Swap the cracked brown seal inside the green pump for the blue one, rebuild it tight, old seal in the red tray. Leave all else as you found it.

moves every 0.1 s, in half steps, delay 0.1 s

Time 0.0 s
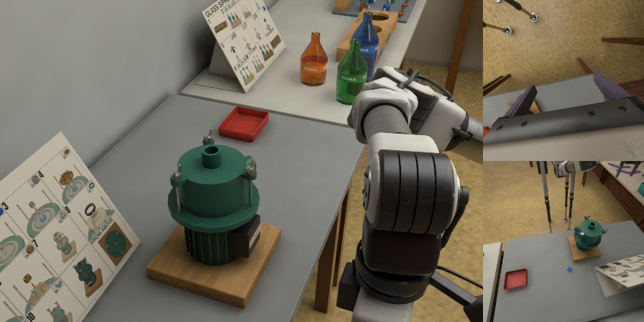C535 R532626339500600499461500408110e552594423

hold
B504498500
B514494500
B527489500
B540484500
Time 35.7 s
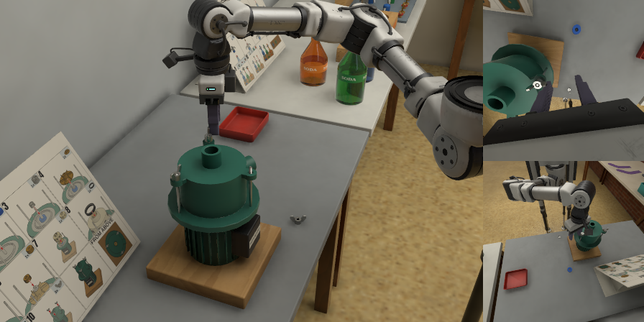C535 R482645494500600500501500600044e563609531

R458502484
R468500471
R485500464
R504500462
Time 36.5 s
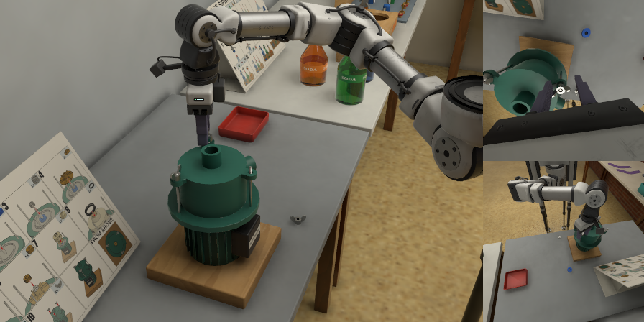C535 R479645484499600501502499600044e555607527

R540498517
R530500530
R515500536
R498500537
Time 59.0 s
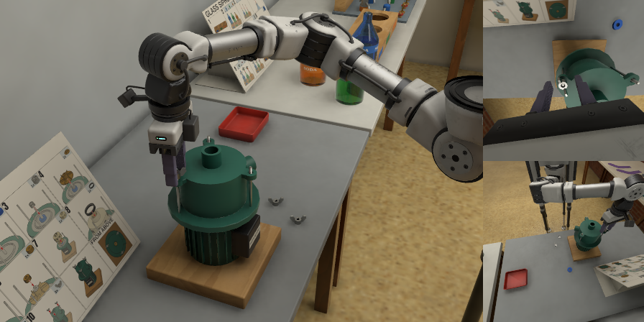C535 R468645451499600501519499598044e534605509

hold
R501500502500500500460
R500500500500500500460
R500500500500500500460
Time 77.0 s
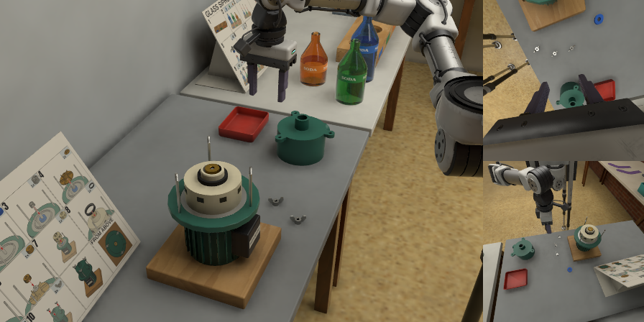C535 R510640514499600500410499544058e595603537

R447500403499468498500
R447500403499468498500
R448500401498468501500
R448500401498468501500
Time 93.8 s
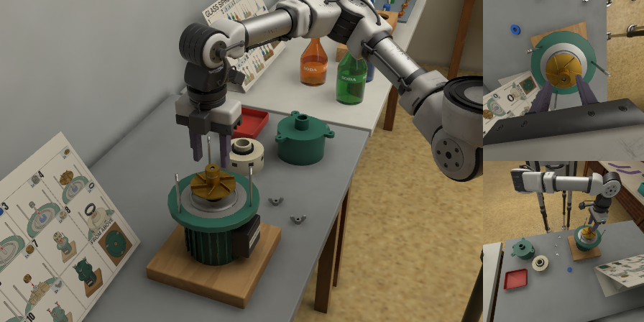C535 R483646463501600500591499459046e551597520

R500530500
R502526499
R502516499
hold
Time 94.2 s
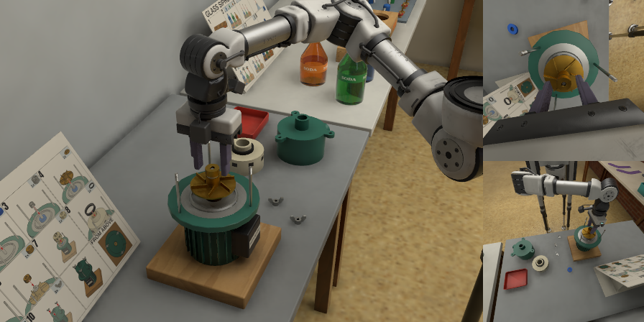C535 R483651463501600500591499459046e551599521

hold
R500500500500500500460
R500500500500500500460
R500500500500500500460
hold
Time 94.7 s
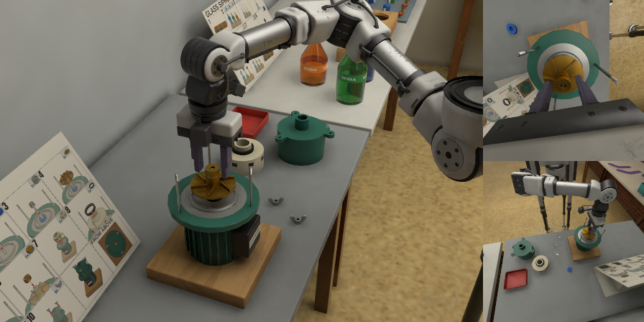C535 R483652463501600500591499459045e551599521

R500500500500500500462
hold
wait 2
R500500500500454500500
R500498500500408500500
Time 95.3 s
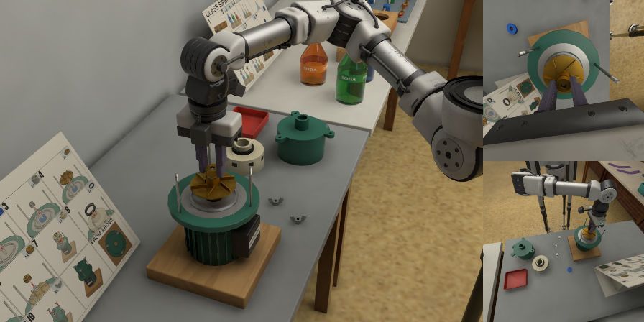C535 R483652463501600501591499459026e551599521

R500498500499388498500e488538507
R500498500499388498500
R499498498500388500500
R499498498500386500500
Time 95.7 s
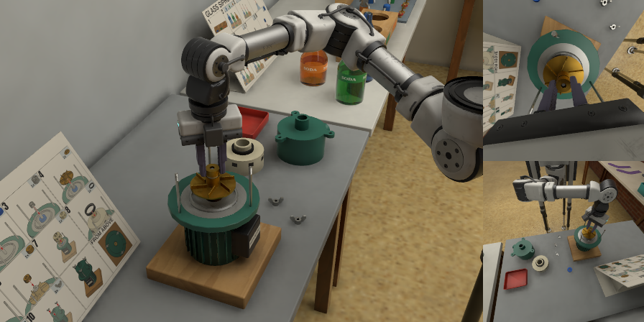C535 R483652463500600501595499532026e549606523

R499498498502386499500
R500498500502388499500e497502500
R500498500502388499500
R499498498502386499500e497504500
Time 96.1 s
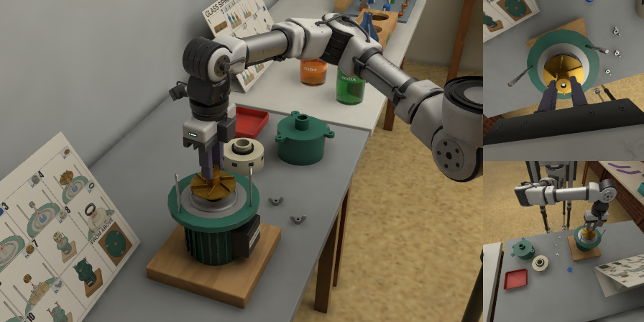C535 R483652463499600501540499592026e548610523

R499498498502386499500e502494499
R499498498502388499500
R499498498502388499500e502494499
R499498498500386500500e504488499
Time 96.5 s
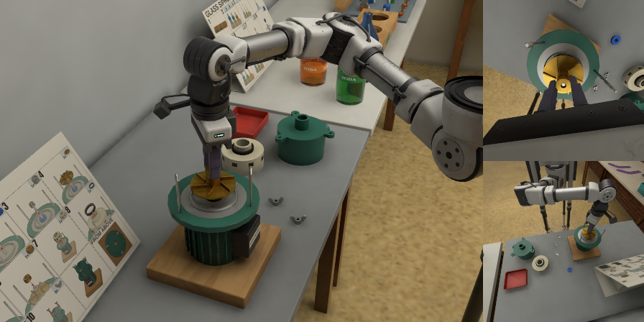C535 R483652463499600500459499591026e548611523

R499498498500386500500
R499498498500386500500e500500500
R499498498500388500500e499498498
R499500498500396500500
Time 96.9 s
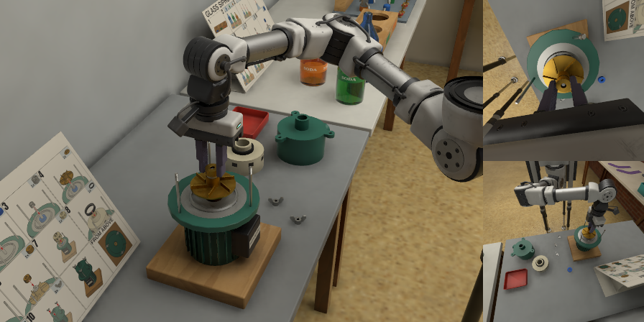C535 R483652463499600500405499531026e548610524

R499500498500434500500
R499500498500474500500
hold
hold
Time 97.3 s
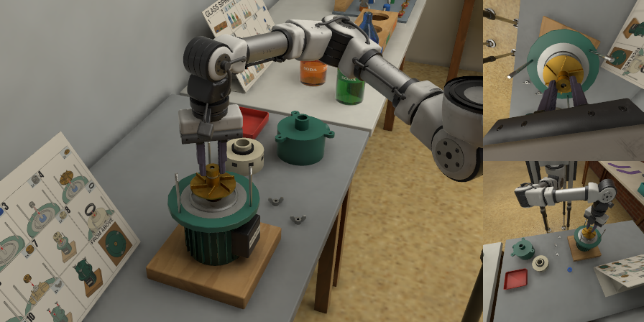C535 R483652463499600499402499481026e548612524

R499500498500502500510
R499500498500502500509
hold
hold
R500500500500508500500
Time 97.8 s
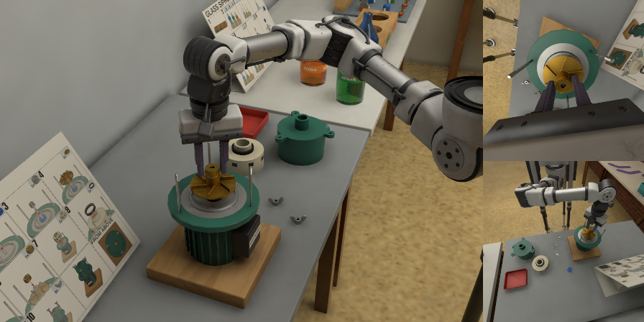C535 R483652463499600499402499481035e548612524

R500500500500544500500
R501500502500584500500
R501500502500606500500
R500500500500610500500
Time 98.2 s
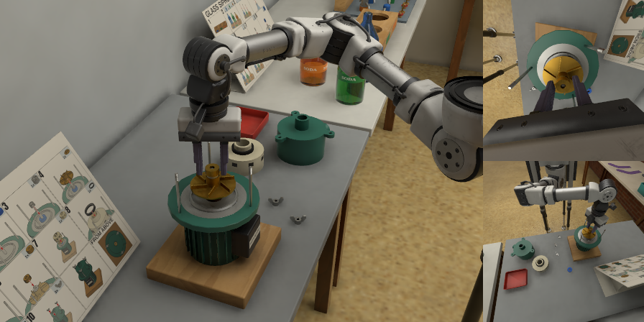C535 R483652463499600500401499512035e549610523

R498500501500608500500
R500498500498608501500
R501500502498610501500
R500500500500610500500e505484496
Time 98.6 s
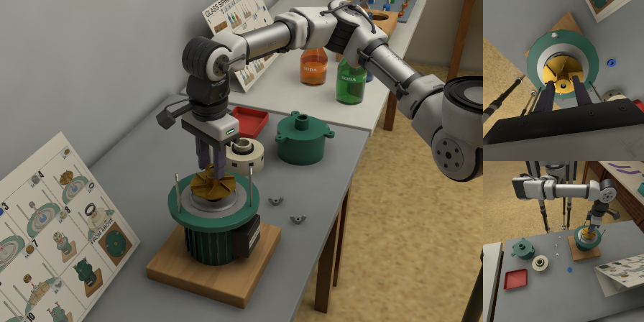C535 R483652463499600500440499580035e551603522

R500500500500608500500e499492496
R500500500501608502500e497502500
R500500500501608502500e497502500
R500500500500608500500e499498498
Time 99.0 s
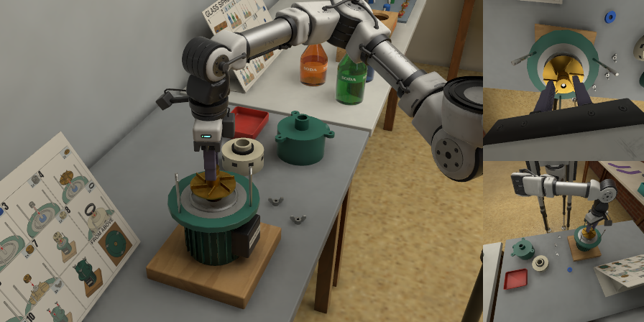C535 R483652463500600501516499599035e551600522

R500500500500610500500e497504500
R500500500500610500500
R500500500500608500500e500498500
R500500500500608500500e500500500
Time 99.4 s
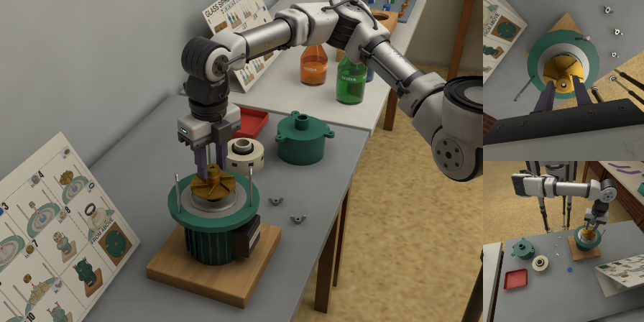C535 R483652463500600501582499557035e551600521

R500500500500610500500
R500500500500608500500e510474493
R500498500501602502500e508482497
R500500500500594500500
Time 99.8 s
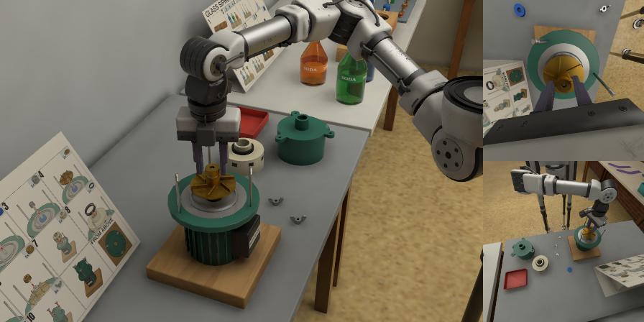C535 R483652463501600500598499480035e552597520

R501500502500568500500e513462488
R501500502500532500500
hold
R500500500500500500465
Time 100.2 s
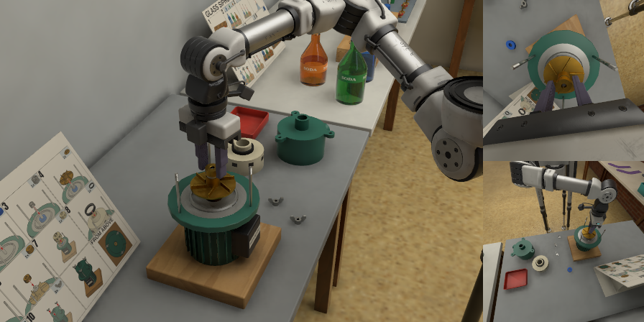C535 R483652463501600500577499436035e554592519

hold
R500500500
hold
hold
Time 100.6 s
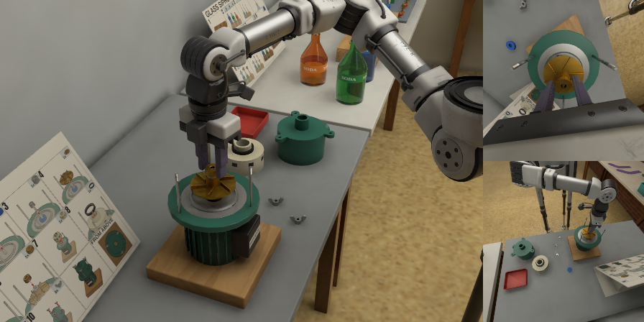C535 R483652463501600500577499436035e554591519

hold
hold
R500500500500472500500e490534513
R500500500500428500500e484554519
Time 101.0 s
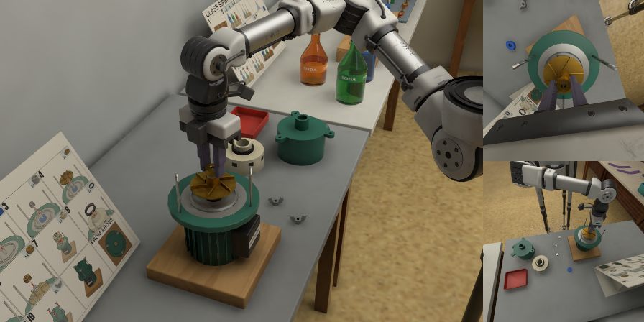C535 R483652463501600500578499438026e554592519

R500500500500400500500
R499500498499392498500
R499500498499390498500e486540508
R500500500499390498500e492528506
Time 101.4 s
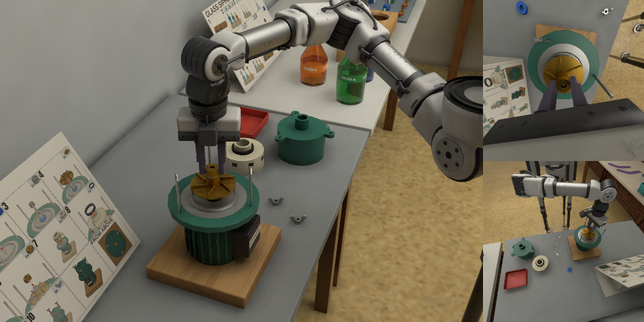C535 R483652463501600501600499505026e551601522

R500500500499390498500
R500500500500390500500
R500500500502390499500
R500500500502392499500
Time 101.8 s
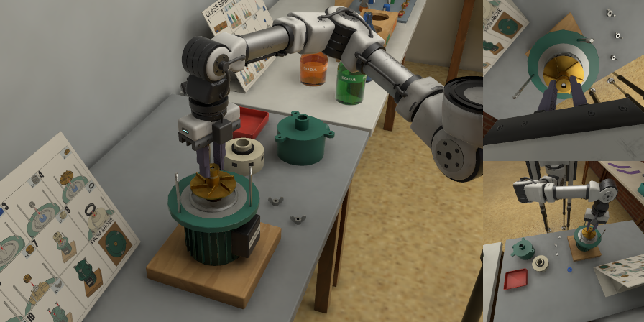C535 R483652463500600501565500576026e549607523

R500500500502392499500e494518502
R500500500502390499500
R500500500502390499500e502492499
R500500500502390499500e504486499
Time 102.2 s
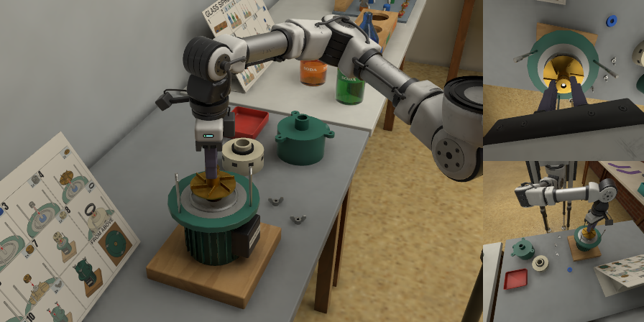C535 R483652463499600500490500600026e548612523

R500500500502392499500
R500500500502392499500e502494499
R500500500502390499500
R500500500500390500500
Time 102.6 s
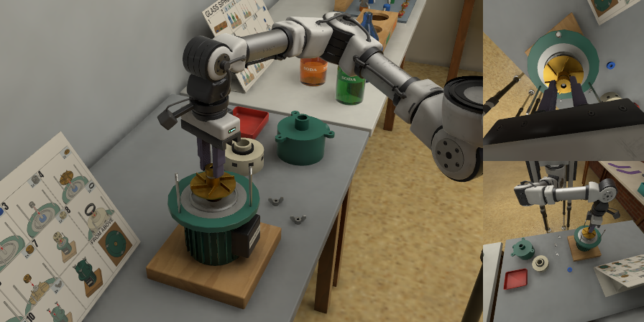C535 R483652463499600500422500562026e548610523

R498500501500390500500e503494500
R498500501500390500500
R498500501500392500500
R498500501500392500500e503496500
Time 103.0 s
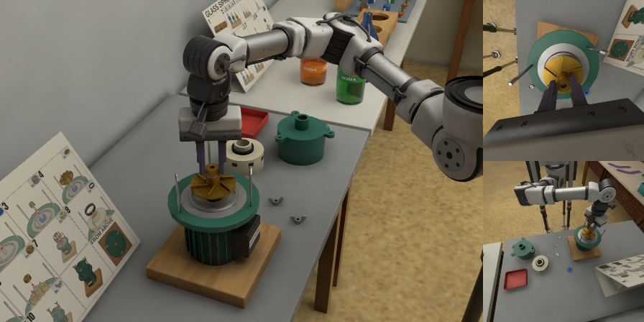C535 R483652463500600499401499486025e548611524

R498500501500390500500e504488499
R498500501500390500500
R498500501500390500500e502492499
R498500501500392500500
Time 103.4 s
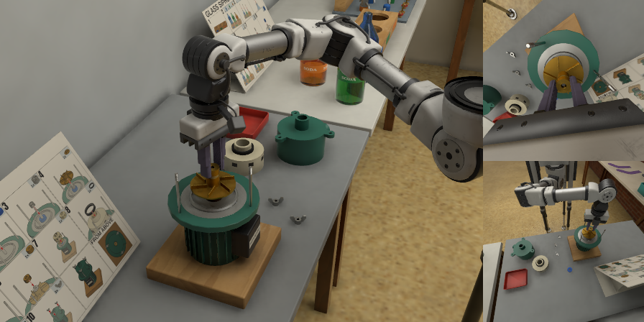C535 R483651463500600499442499419025e548612524

R498500501500392500500e499496498
R498500501500390500500e500490497
R497500500500390500500
R497500500500392500500
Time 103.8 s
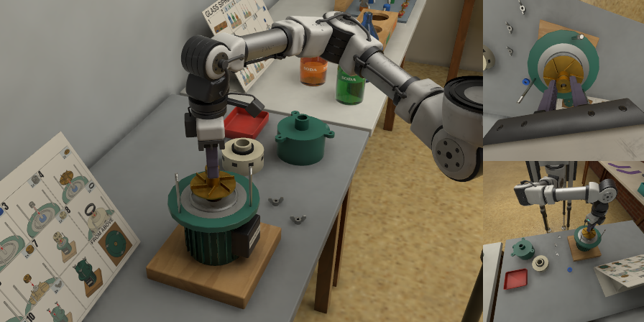C535 R483651463501600499518499402025e548610523

R497500500500420500500
R497500500501462502500
hold
hold
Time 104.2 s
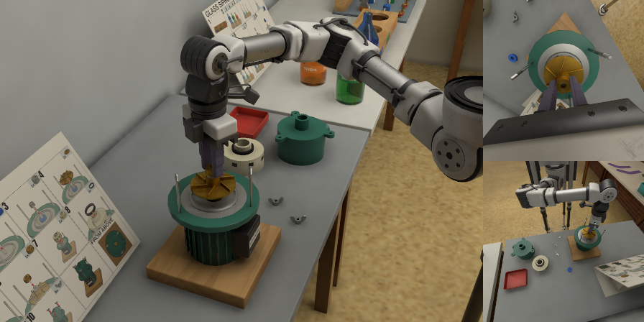C535 R483651463501600500561499421025e547613523

R499500498498500501510
hold
hold
hold
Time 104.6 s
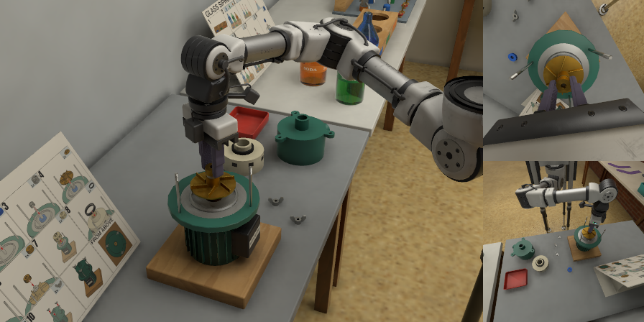C535 R483651463501600500561499421032e547613523

R500500500500512500500
R500500500500552500500
R500500500500592500500
R500500500500612500500
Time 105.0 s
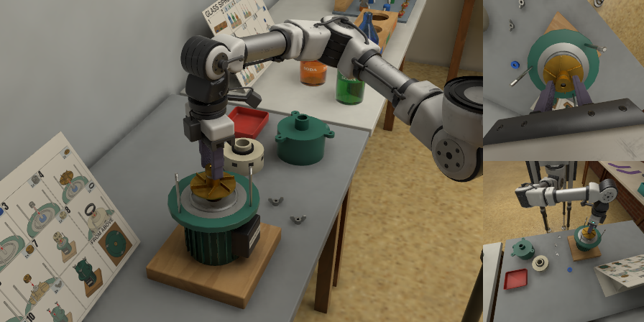C535 R483651463501600499539499408035e547612523

R500500500500614500500
R500500500500614500500e515462496
R500500500498616501500
R500500500500616503500
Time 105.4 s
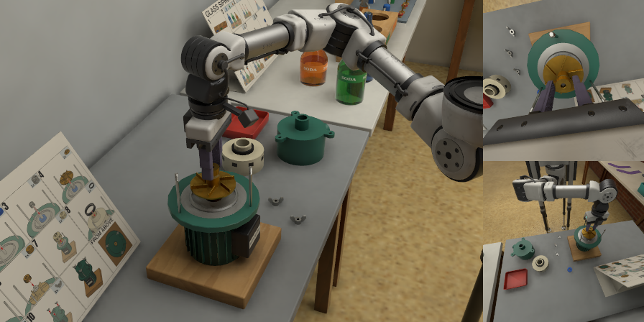C535 R483652463500600499457499410035e550605523

R500500500500614500500e506484498
R498500501500614500500e502494499
R498500501500614500500e503496500
R500500500500614500500e501500502
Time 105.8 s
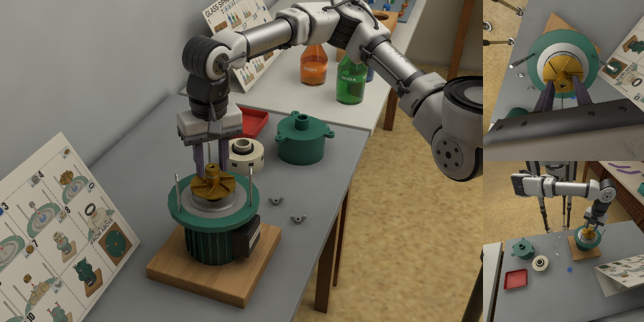C535 R483652463499600499404499472035e551601522

R500500500498616501500e500506503
R500500500500616503500e500506503
R501500502500614500500
R500500500500614500500e497504500
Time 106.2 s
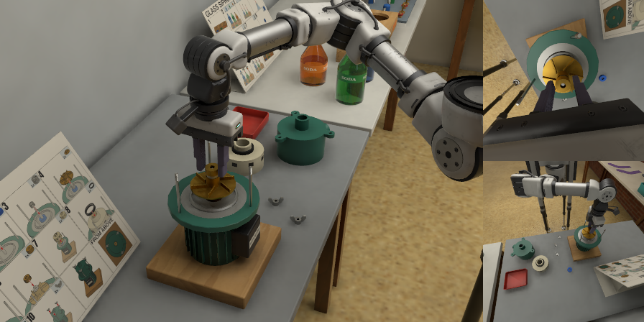C535 R483651463499600500416499554035e551601522

R500500500500614500500
R500500500500614500500e497504500
R500498500501616502500e499498498
R500500500501616502500e497502500
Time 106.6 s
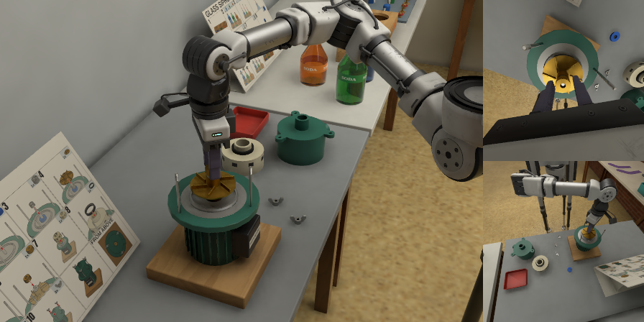C535 R483651463500600501484499599035e551601522

R500500500500614500500e499500498
R500500500500614500500
R500500500500614500500e499500498
R500500500500616500500
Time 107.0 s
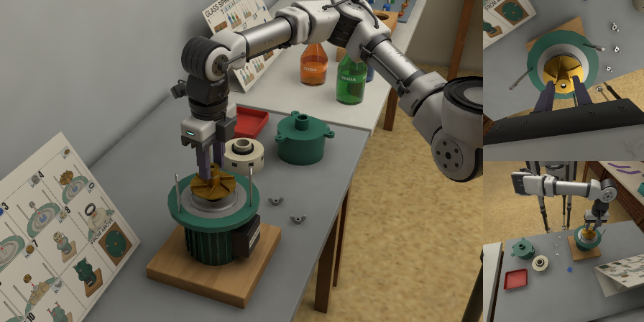C535 R483651463500600501564499577035e551599521

R500502500498616501500e498504501
R500498500501614502500e500504503
R502500499500614500500
R500500500500614500500
